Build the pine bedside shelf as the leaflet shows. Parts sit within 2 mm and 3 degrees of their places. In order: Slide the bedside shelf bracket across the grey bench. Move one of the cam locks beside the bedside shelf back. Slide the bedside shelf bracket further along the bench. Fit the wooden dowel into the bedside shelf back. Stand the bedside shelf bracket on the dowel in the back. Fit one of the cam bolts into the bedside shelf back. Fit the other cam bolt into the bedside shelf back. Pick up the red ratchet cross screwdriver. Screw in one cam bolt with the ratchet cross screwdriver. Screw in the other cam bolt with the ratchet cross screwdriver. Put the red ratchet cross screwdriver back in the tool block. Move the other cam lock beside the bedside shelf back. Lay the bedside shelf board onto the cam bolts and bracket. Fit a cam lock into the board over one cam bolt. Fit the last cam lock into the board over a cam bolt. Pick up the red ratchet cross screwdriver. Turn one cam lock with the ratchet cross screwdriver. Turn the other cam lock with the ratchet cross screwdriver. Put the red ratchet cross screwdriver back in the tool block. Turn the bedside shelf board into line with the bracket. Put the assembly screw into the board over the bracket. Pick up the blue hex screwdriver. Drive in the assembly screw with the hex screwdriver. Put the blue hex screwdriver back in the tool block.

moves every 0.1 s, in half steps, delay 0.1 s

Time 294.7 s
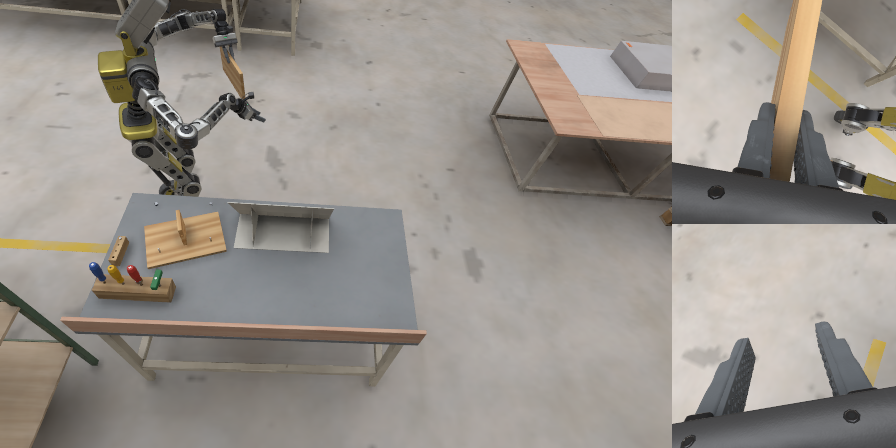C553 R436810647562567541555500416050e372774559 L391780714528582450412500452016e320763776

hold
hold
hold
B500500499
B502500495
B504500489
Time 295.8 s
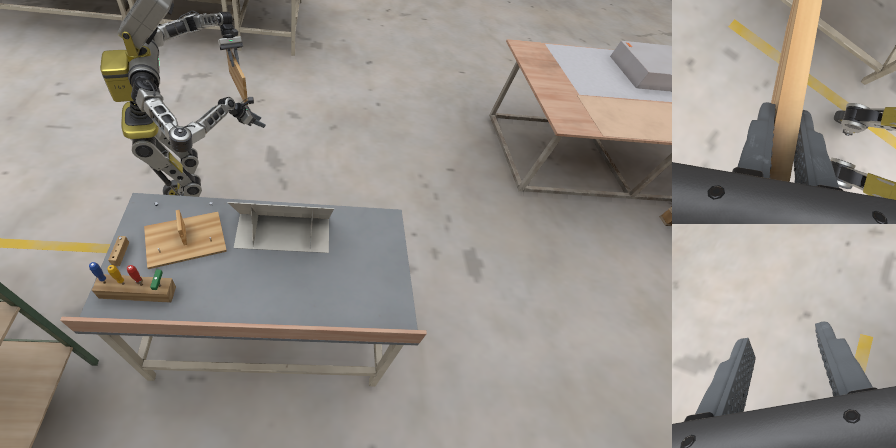C553 R439810636566567535547500412050e367774554 L399780706523582448408500460016e332763775

R501500497 B515499453
B516500448
B517499443
B518499438
R499500498 L499498498 B520499434
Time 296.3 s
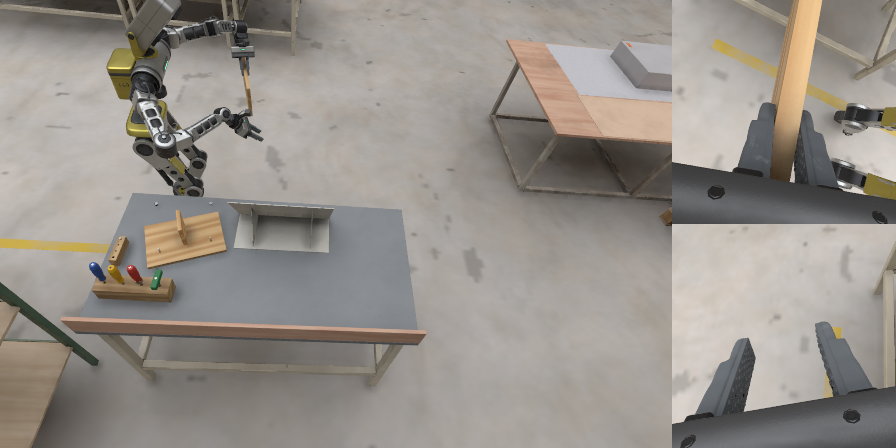C553 R440810609571567522529500404050e355774543 L415780685513582444402500478016e360763767

L499498498 B522499430
B523498427
R499500498 B523498424
B524498421
B524498418
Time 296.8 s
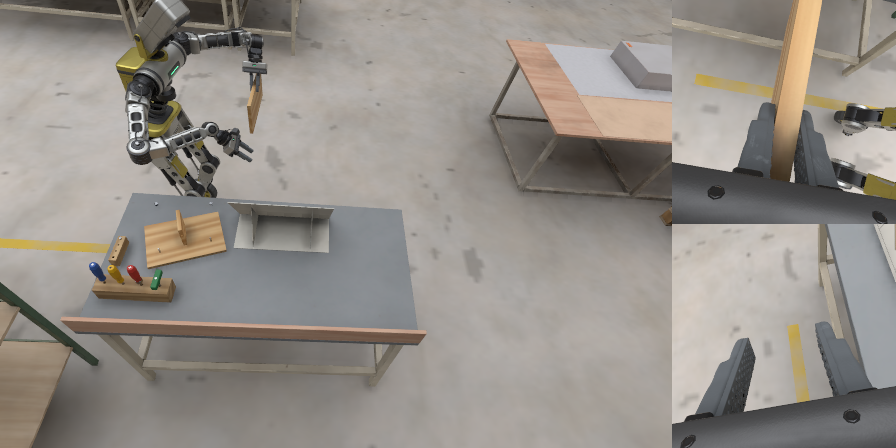C553 R432810572574567502502500400050e333774532 L429780652497582443400500506016e398763746

B525498417
B526498416
B526498415
B526498414
B526498414
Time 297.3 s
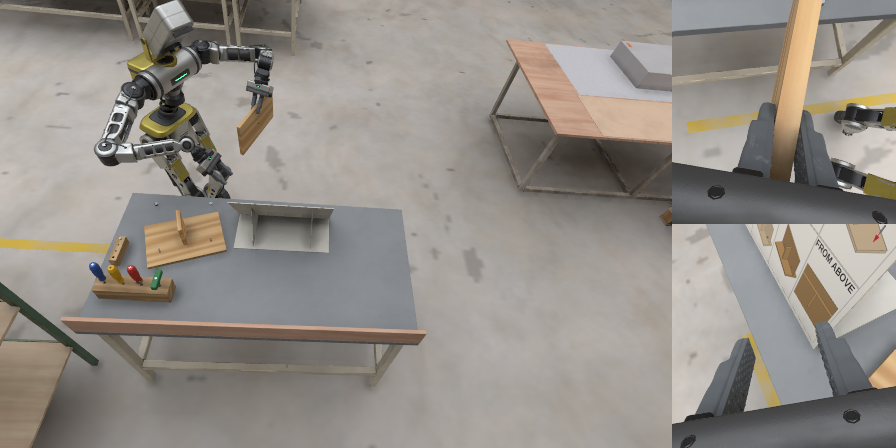C553 R412810534571567478471500404050e306774527 L434780611479582447407500537016e434763710

B526498415
B525498417
B525498418
B524498420
B524499422
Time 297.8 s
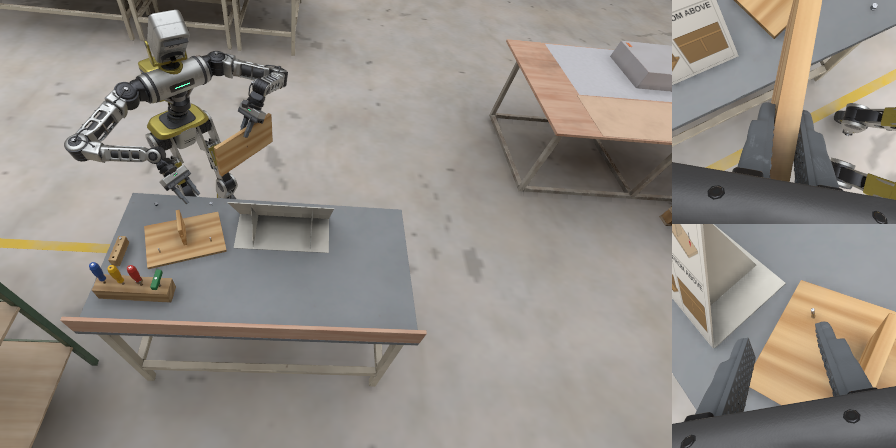C553 R380810504561567457442500418050e277774531 L426780570464582456423500564016e457763664

B523499425
B522499428
B520498432
B519498436
B518499441
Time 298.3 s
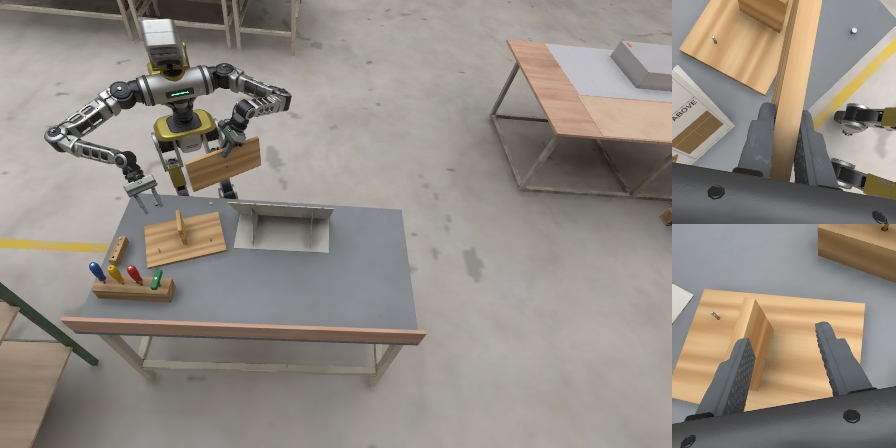C553 R347810487547567442422500437050e255774542 L408780539453582468443500582016e464763620

B517500445
R503500501 B515500450
B514499456
B512499462
B510500467
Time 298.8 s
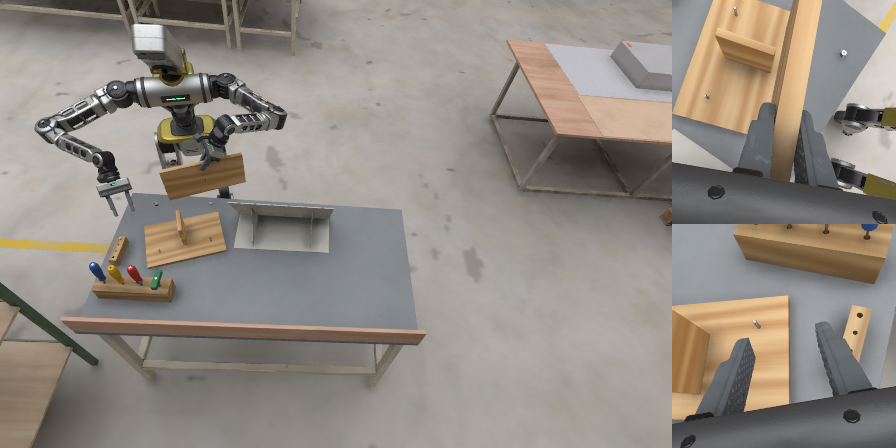C553 R322810481535567434412500453050e241774553 L392780520448582477460500592016e461763588

B508500473
L504496502 B506500479
R502500499 B504500485
B503500492
R503498501 L501498502
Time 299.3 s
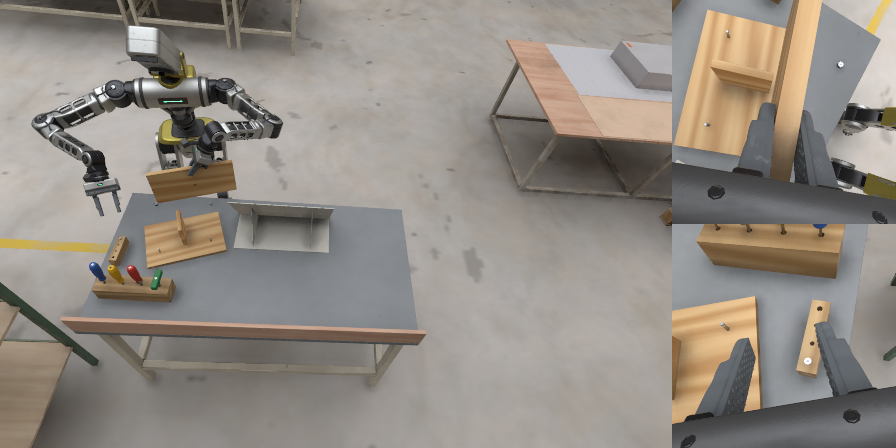C553 R311811480529567432408500461050e235774559 L384780513446582481468500595016e458763573

hold
hold
hold
hold
R502502515497490499503 L497488480504504510500
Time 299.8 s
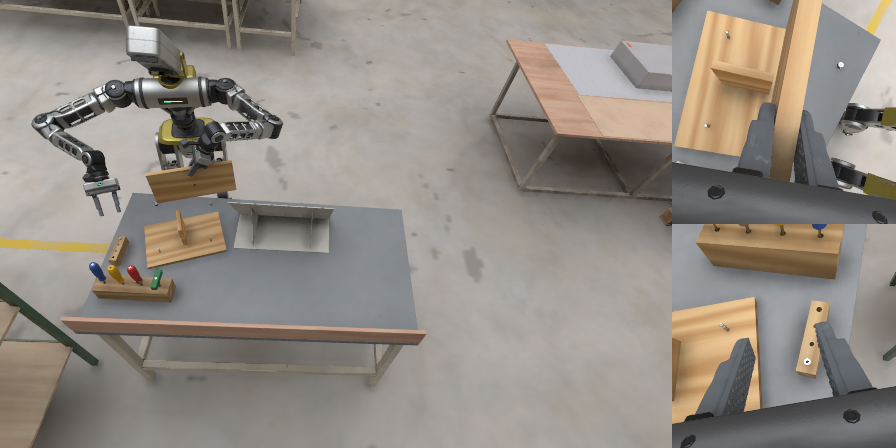C553 R311810480529567432408500461050e235774559 L384780513446582481468500595016e458763572

R504506528493480497505 L490478457505506520500
R508516532490474495500 L476478430508506524500
R513526529486470492507 L464484412507506519500
R515528521486474492500 L458504394503502508500
R516528514489480493500 L456526388498496497500
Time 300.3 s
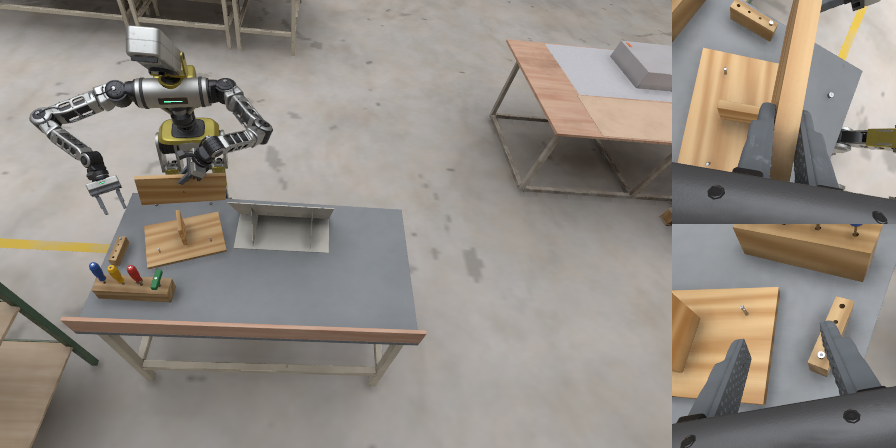C553 R313814487546559434418499443057e231773565 L378776496433573490474490596016e448764563

R526536512488482491500 L468550395493492485500
R539546513484480489503 L482564410491490478500
R552548519483482487500 L495566442493492481500
R560544521485486488500 L500558474495494489500
R567538524487488487500 L504560491497496492500
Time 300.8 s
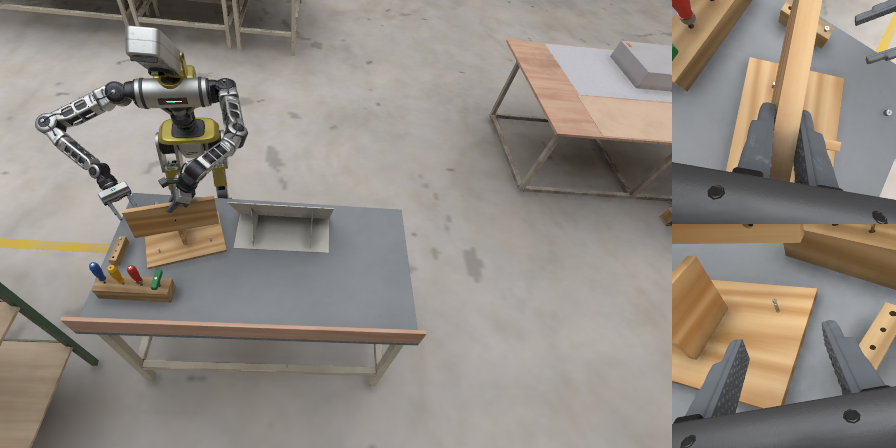C553 R323825491562545436429498430060e231780567 L372791474444581482467498595016e425761552

R573530527489492486500 L502570499
R573526530493496488500 L498578504
R558518525495500492500 L499568506
R540510520496500493500 L500548504
R519504512498500497500 L499524503
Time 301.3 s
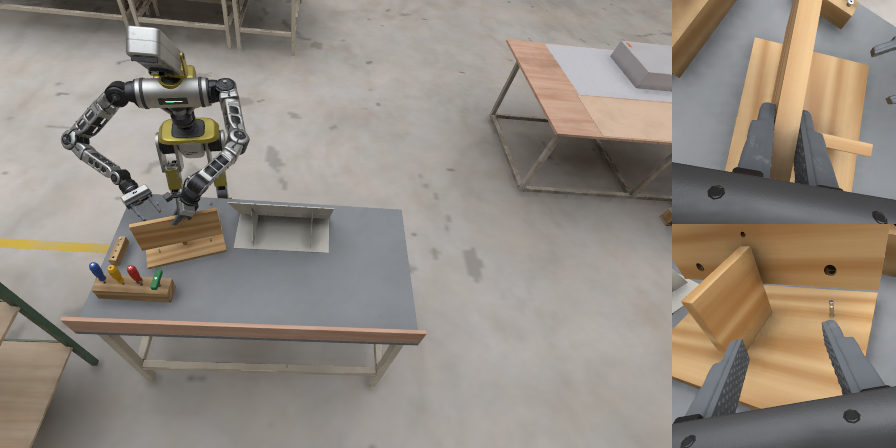C553 R341832498569533436432500426060e242805573 L372810474446582481466500594016e425770552

hold
R501500502
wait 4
R500498500
hold
hold
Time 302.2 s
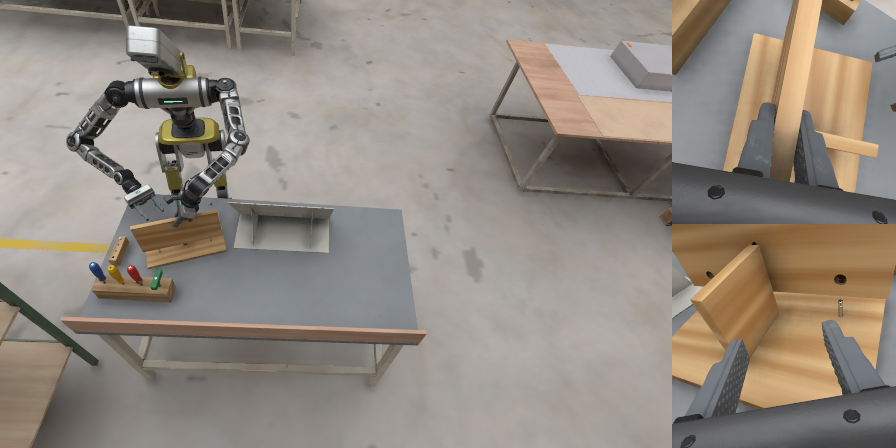C553 R342833499570532436432500426060e245809576 L372812474446582481466500594016e425772553

L501498502
L502504503
L501512506
L500514504
L499512503
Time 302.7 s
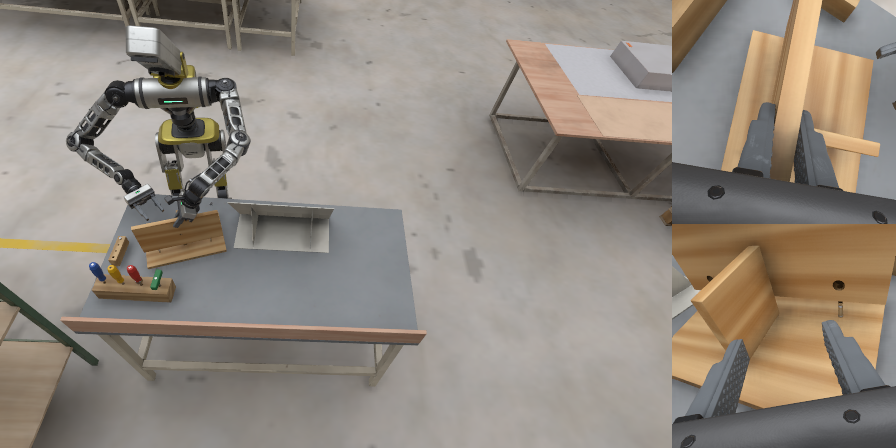C553 R342832499570532436432500426060e245809575 L372814475446582481466500594016e426772553

L500510500
L500510500
hold
hold
hold
L503496501
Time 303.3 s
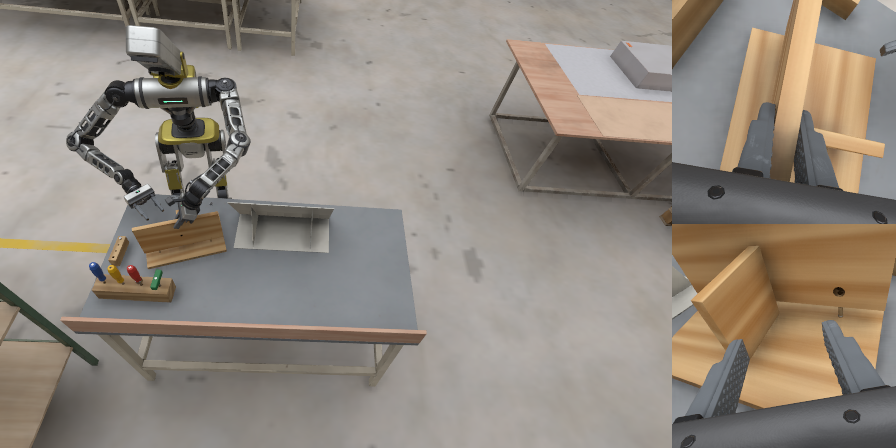C553 R342832499570532436432500426060e245809576 L372816475446582481466500594016e426774553

L503490501
L503492501
L501496502
L501500502
L501504502
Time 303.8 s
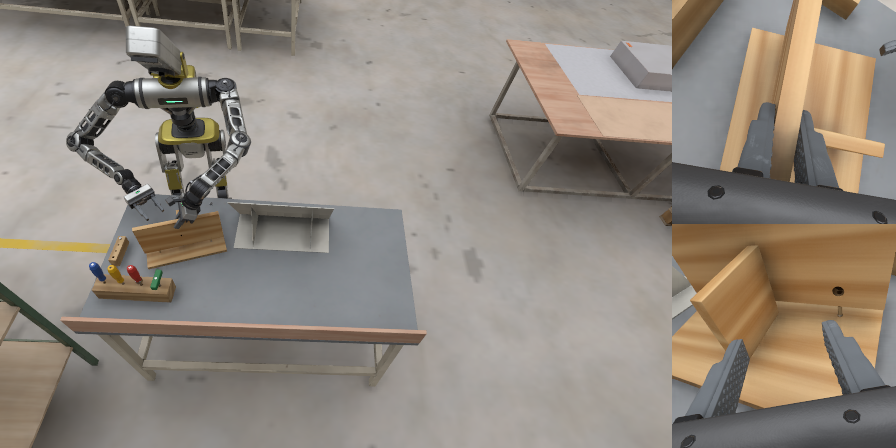C553 R342832499570532436432500426060e245809575 L372816475446582481466500594016e426774554

L501506502
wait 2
L498496501
L497490499
L497492499
L497496499
L497500499
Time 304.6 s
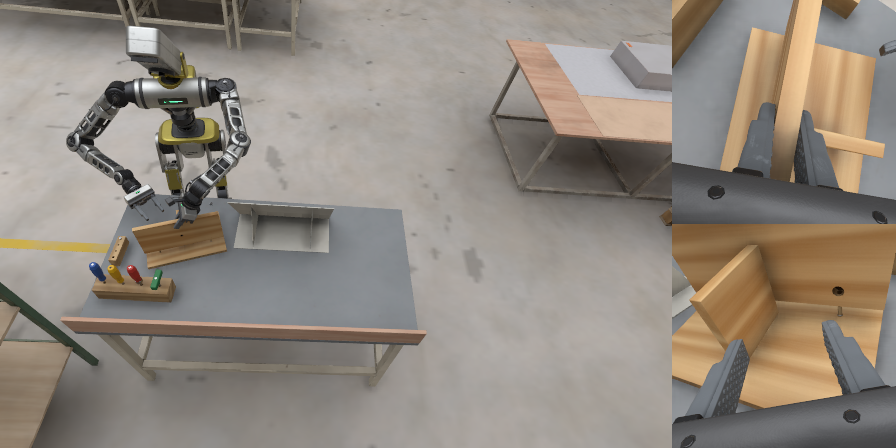C553 R342833499570532436432500426060e245809575 L372816475447582481466500594016e426774553

L498504501
L498506501
hold
hold
L500496500
L502490499
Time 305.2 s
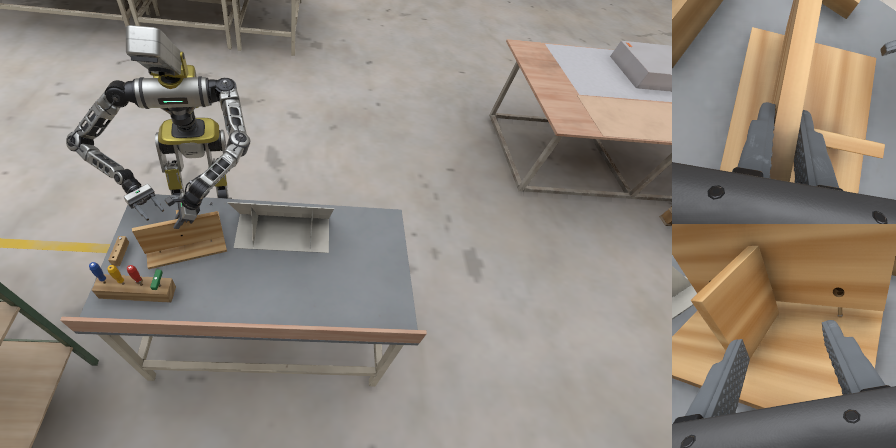C553 R342832499570532436432500426060e245809575 L372816475447582481466500594016e426773553

L502492499
L502496499
L500500500
L500504500
L500506500
hold
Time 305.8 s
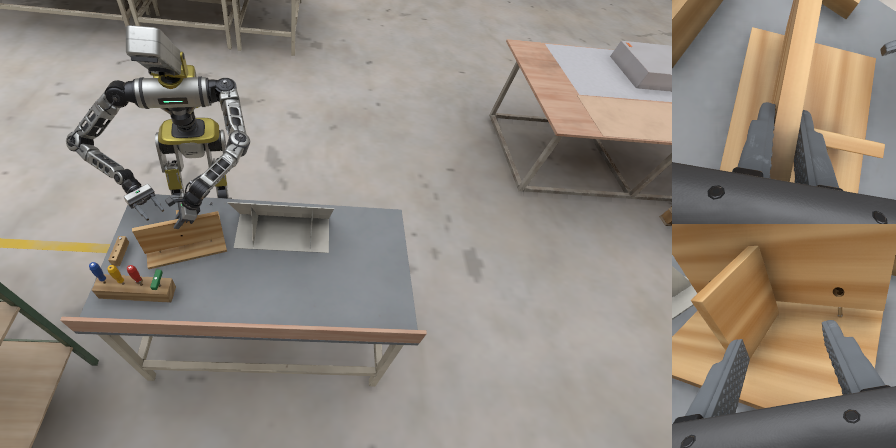C553 R342832499570532436432500426060e245809575 L372816475447582481466500594016e426773553

hold
L503496501
L504490502
L504492502
L504496502
L501500502
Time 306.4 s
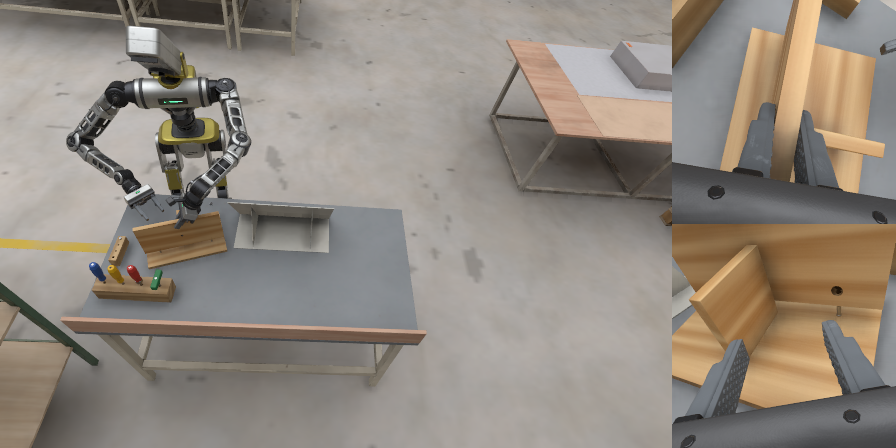C553 R342833499570532436432500426060e245809575 L373816475446582481466500594016e427774554

L501504502
L501506502
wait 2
L497496499
L492490498
L492492498
L493496500
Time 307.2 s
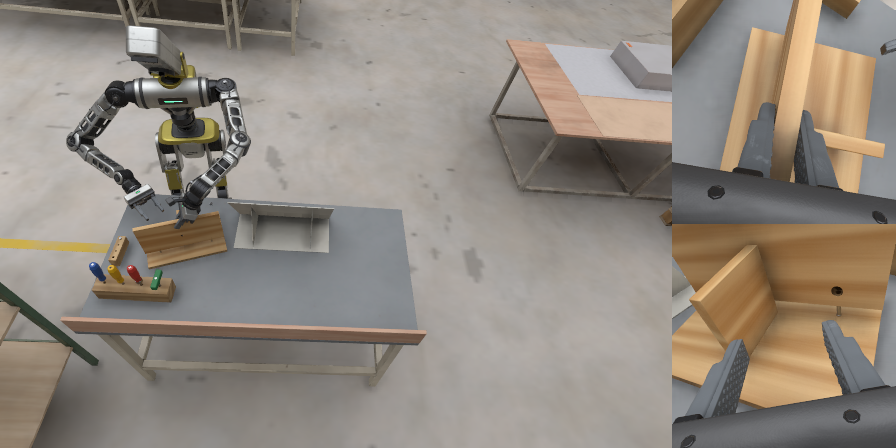C553 R342833499570532436432500426060e245809575 L373816475447583481466500594016e426773553

L498500501
L500504500
L500506500
hold
hold
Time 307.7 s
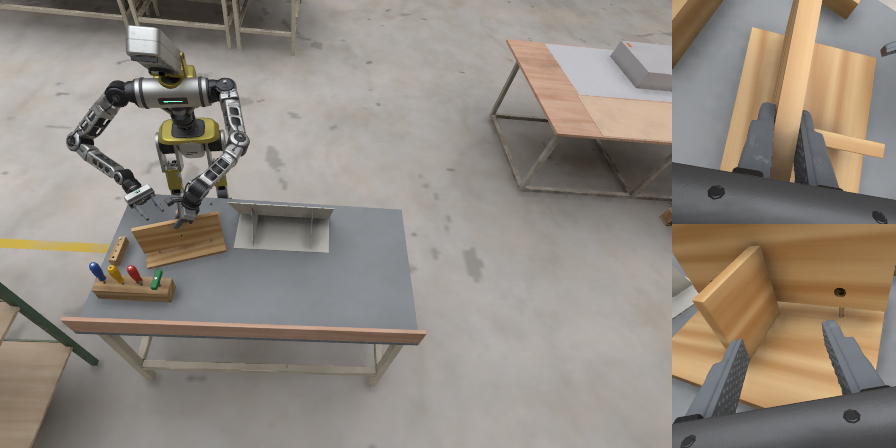C553 R342832499570532436432500426060e245809575 L372816475447582481467500594016e425773553

L501496502
L503490505
L503492505
R499498503 L502496503
L500502500
L500504500
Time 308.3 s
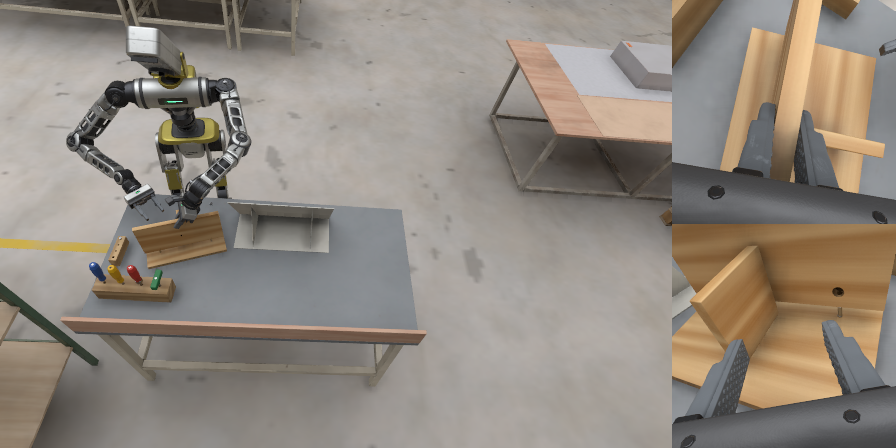C553 R342832499570532436432500426060e245809576 L372816475447582481466500594016e427774554

L501506502
hold
hold
L501496497
L501490494
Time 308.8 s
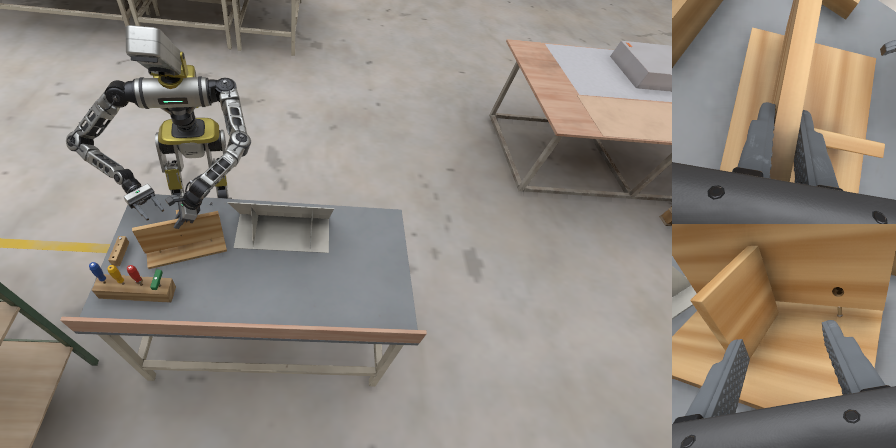C553 R342832499570532436432500426060e245809576 L372816475446582481466500594016e427774554

L501492494
L501496497
L502500499498500501500
L502504499
L502506499
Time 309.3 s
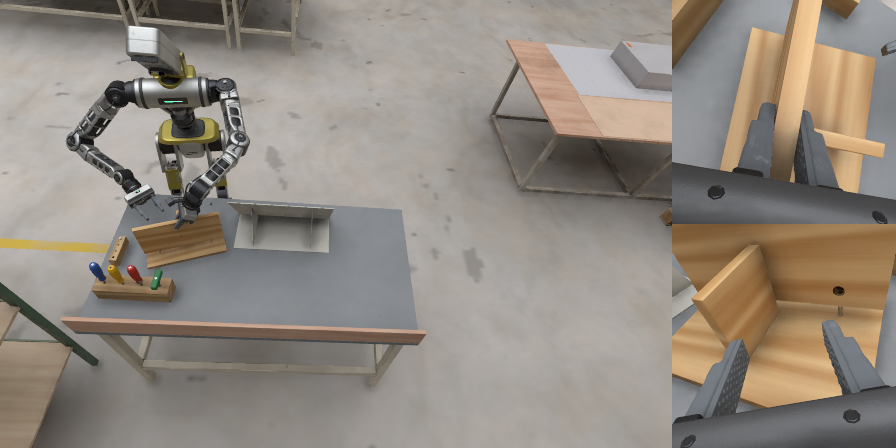C553 R342832499570532436432500426060e245809576 L372816475446582481467500594016e425773553

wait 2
L500516500
L500526500
L500538500
L500548500
L501536497
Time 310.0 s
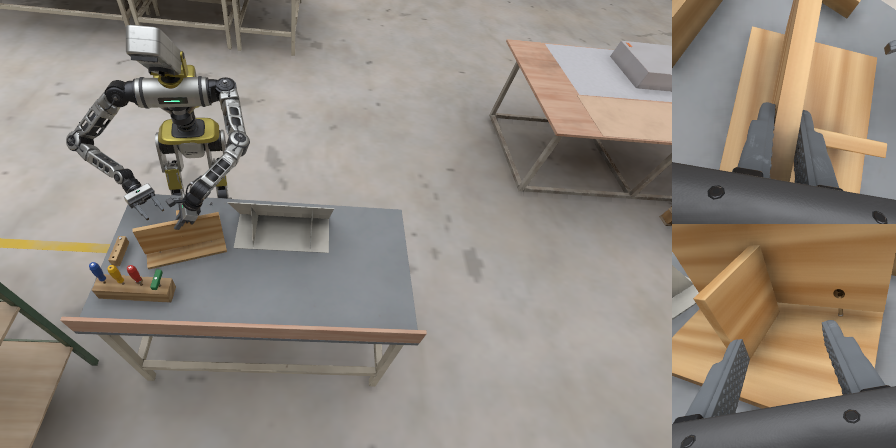C553 R342832499570532436432500426060e245809576 L372818475446582481467500594016e425775553

L500526500
L500534500
L502542499
L502544499
hold
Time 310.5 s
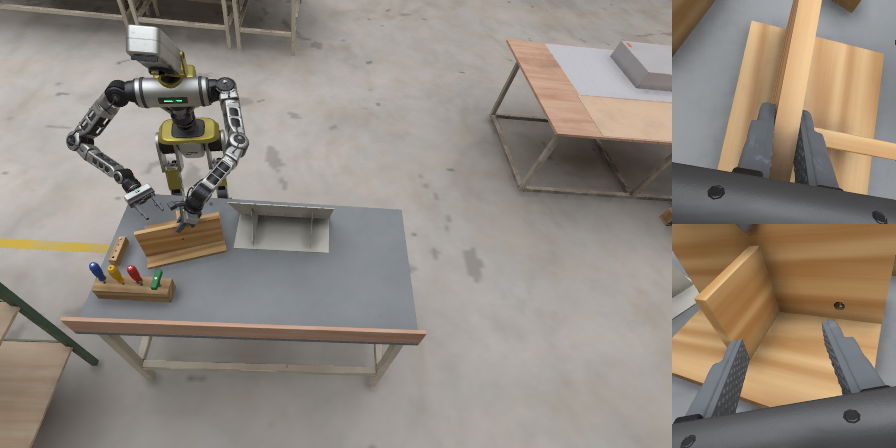C553 R342832499570532436432500426060e245809576 L372821475445581481467500594016e424776553

hold
L502552499
L502560499
L502562499
hold
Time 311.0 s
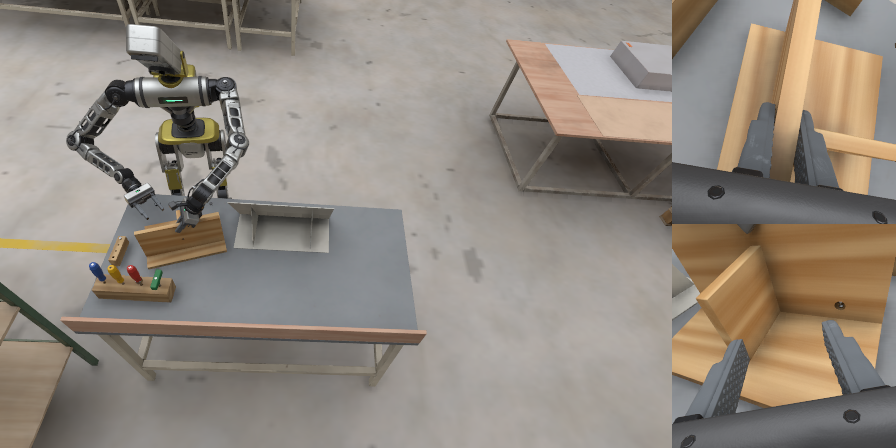C553 R342832500570532436432500426060e245809576 L372822475444580480467500594016e424777554

hold
hold
L502548499
L502538499
L502528499
L503520501
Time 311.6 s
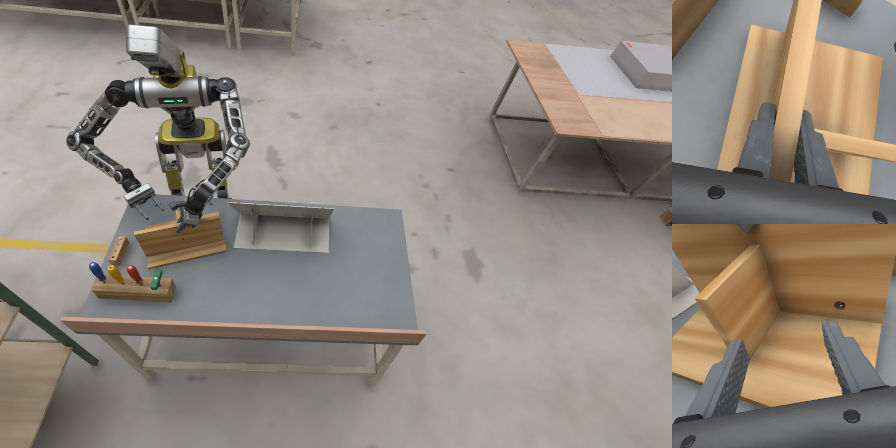C553 R342832499570532436432500426060e245809576 L372822475443580480467500594016e425777554

L503518501
hold
hold
R509504506511502498497e508508502
R518506514525502494500e514514500
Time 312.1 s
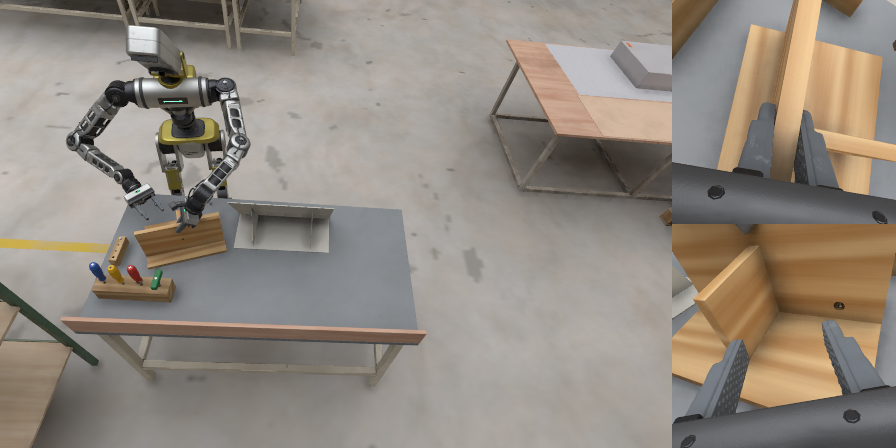C553 R342832499570533436432501427060e245809576 L372822475443580480467500594016e425778554

R528506523537504491497e522520498
R535504530548506489491e528520492
R543502535557508486500
R545500538560512484494
R546500540562518485500
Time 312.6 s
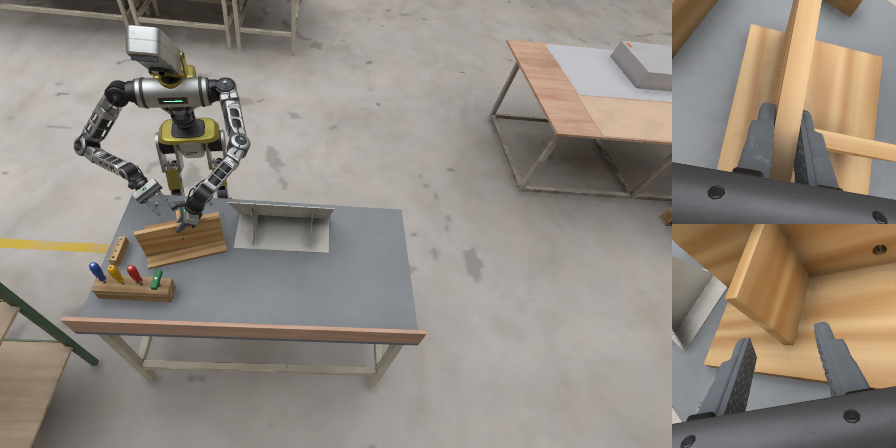C553 R351833507571550450430537438042e251814574 L372822475443580480467500594016e425777554

R546498540562524485495
R545496535561528488500
R543498535559530492494
R543498535558534495500
R543500535557536497497
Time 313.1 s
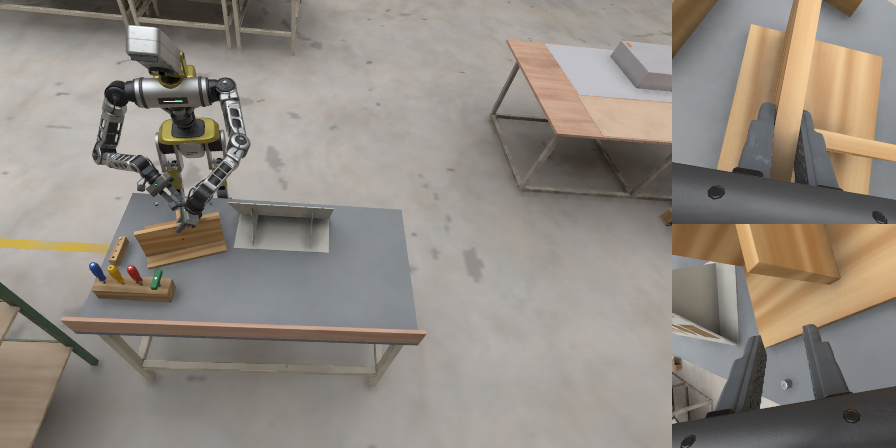C553 R363832518566566466427567487031e268823572 L372822475444580480467500594016e425777554

R543504535556536503500
R543510535556536507500
R545516535557534512500e584498476
R545520535557530516500e569484459
R545528538558524521500e555470445
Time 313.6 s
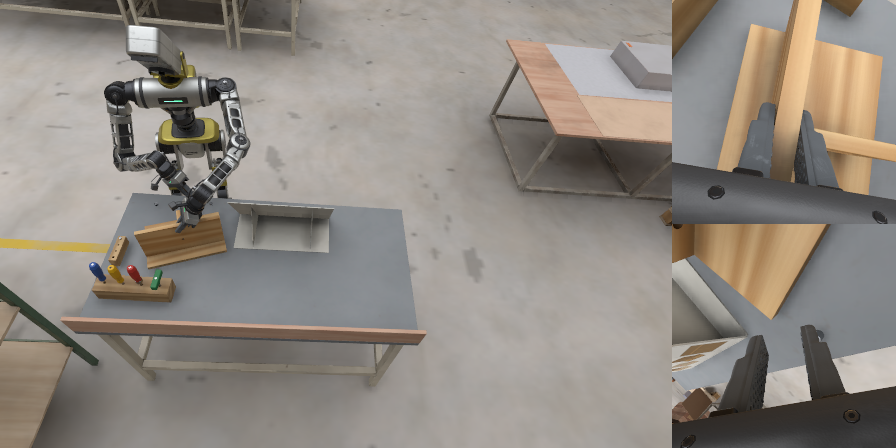C553 R375834528553584486428553544028e291826568 L372822475444580480467500594016e425777554

R545534538557520523500e548462444
R542538533553516524500e545460451
R537540529547510523500e549468469
R528534523537504517500e548482487
R522524517526502512500
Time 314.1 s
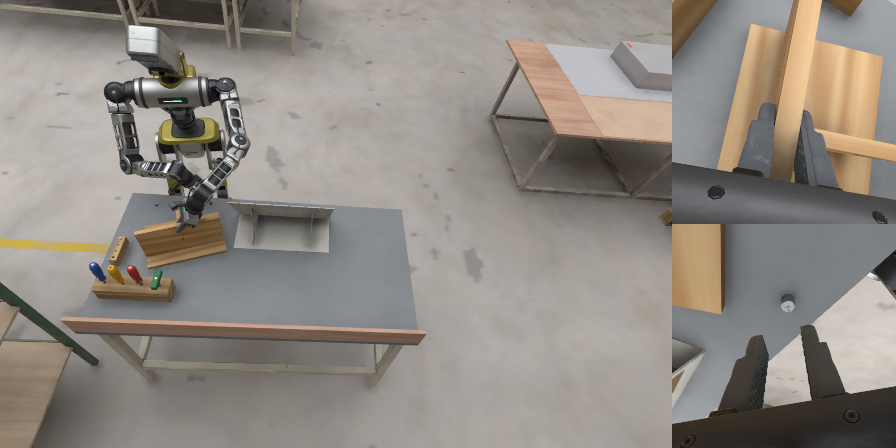C553 R386843538533592522429509570028e305817556 L372822475444580480467500594016e425777554

R512512509515502505500
hold
hold
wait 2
R500502496
R499504494
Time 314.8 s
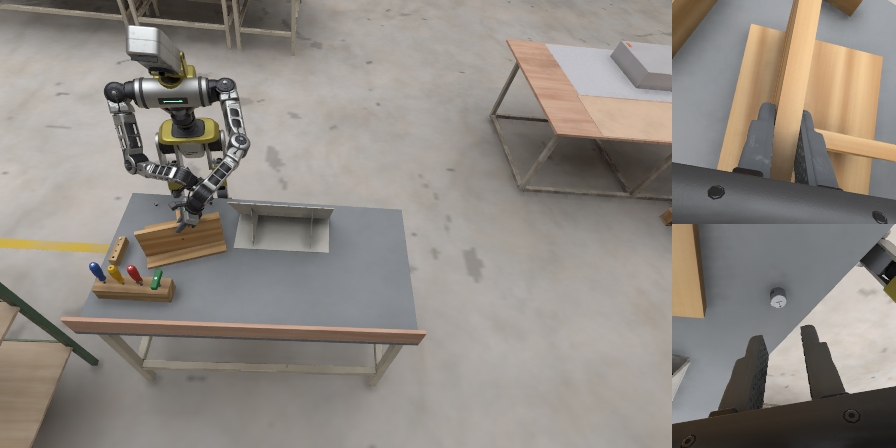C553 R388845540530591530430500571028e310816555 L372822475444580480467500594016e425777554

hold
hold
hold
R500520500500496500500
R501538502500494500500
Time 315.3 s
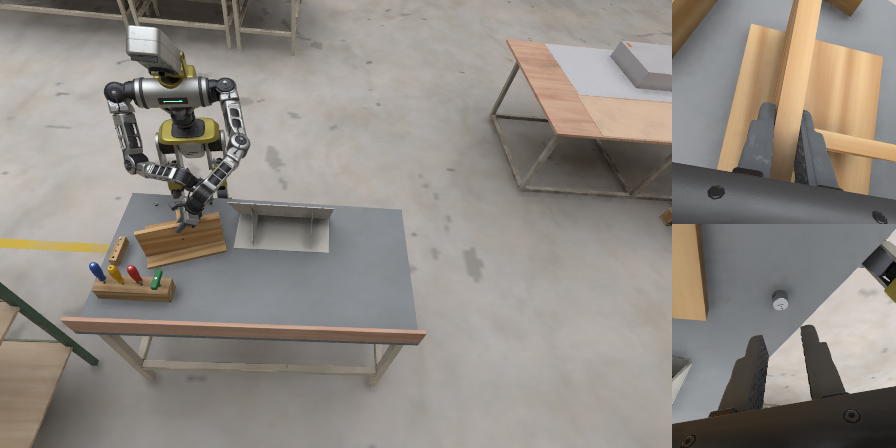C553 R388846539530591530430500571028e310816555 L372822475444580480467500594016e425777554

R502542503500496500500
R504536502500496500500
R505530504
R506524506
R504514502
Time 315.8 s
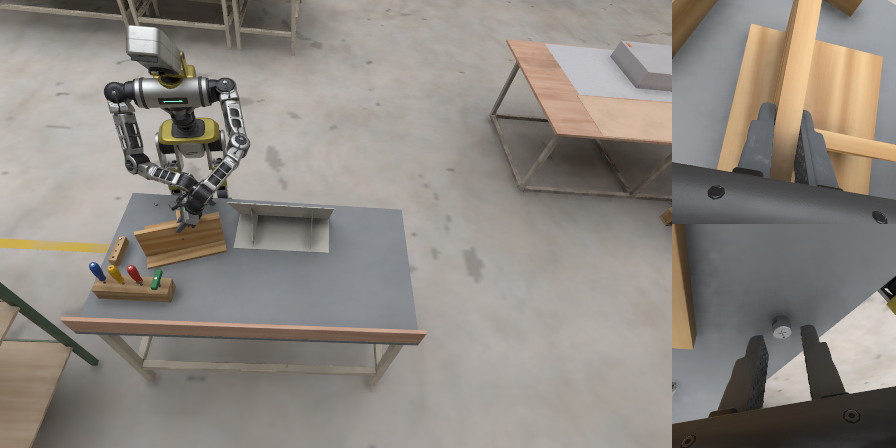C553 R389855540529591531427500568028e310817557 L372822475444580480467500594016e425777554

hold
hold
R499500498500500500472
hold
hold
hold
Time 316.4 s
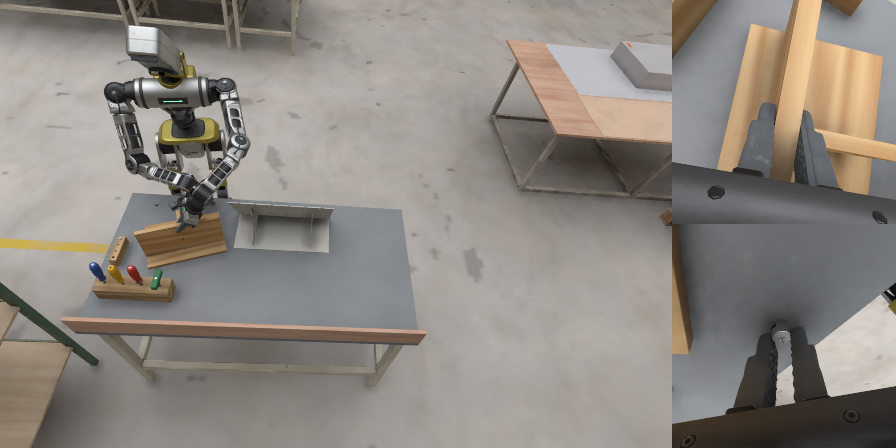C553 R389856541529591531427500568012e310818557 L372822475444580480467500594016e425777554

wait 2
R502502499e495494492
Re485480472
R501500497e476470458
Re476464454
Re480460456
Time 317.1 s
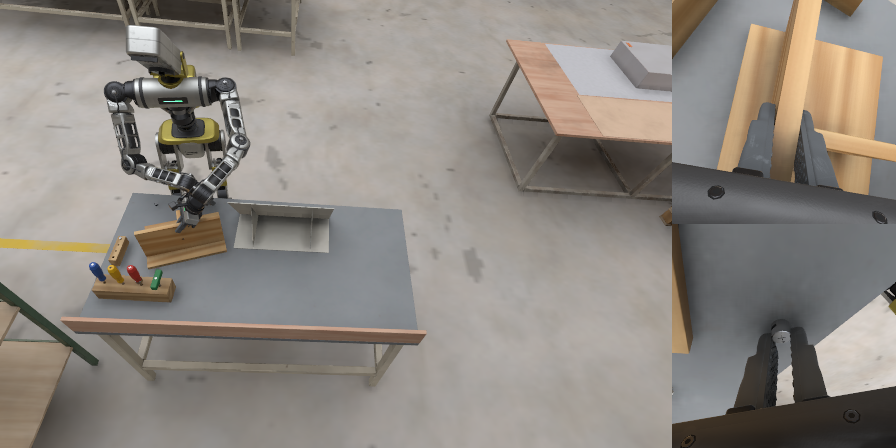C553 R389856541529591530427500568012e308814552 L372822475444580480467500594016e425777554

Re483456457
Re486454459
Re491452463
Re495448465
R501494497e497450469
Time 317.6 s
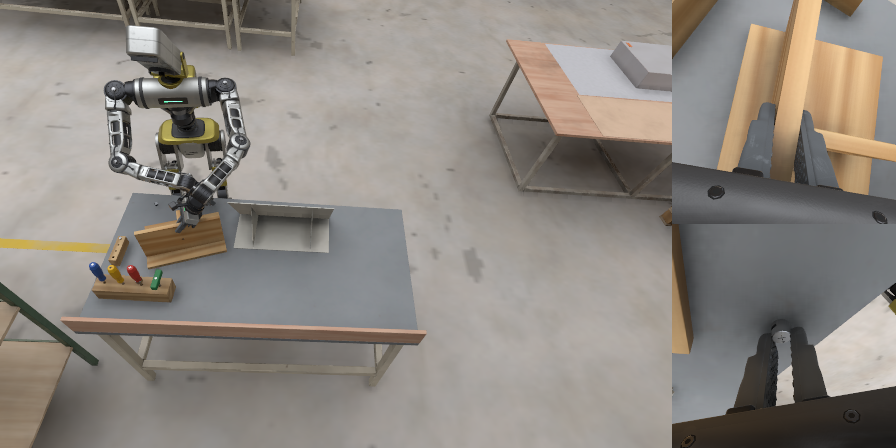C553 R389856541529591530427500568012e303802541 L372822475444580480467500594016e425777554

R499474498e495462477
R499456498501500497500
R498448497499498494500
R495450492497494488500
R486464485495488477500
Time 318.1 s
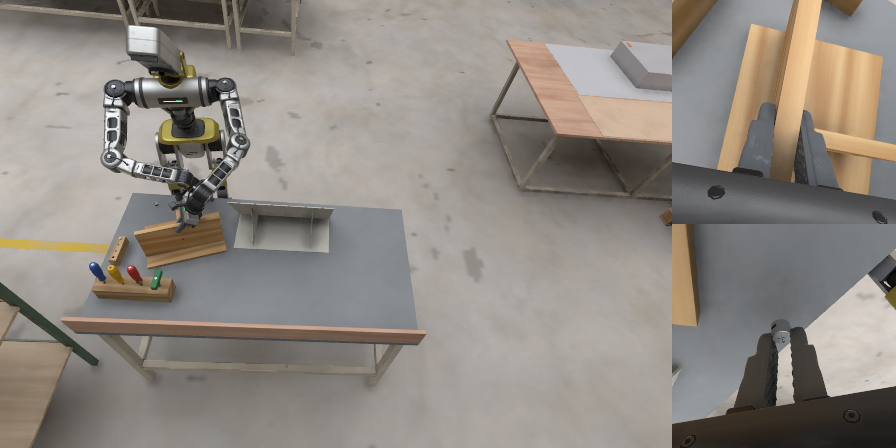C553 R389848540531590530427502568012e301793535 L372822475444580480467500594016e425777554

R480476479494482464500
R475478475491476451500
R475474471486474443500
R477474470483478438500
R479474470480482437500
